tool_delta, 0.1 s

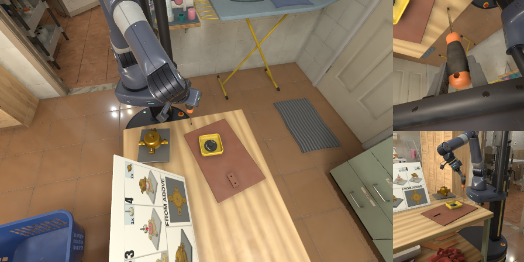R -26 474 432, 19 82 54, -94 0 34, 33. Base. Camera 1507, 0 84 54, 100 0 0

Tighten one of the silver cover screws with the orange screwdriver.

R505500504500524500495
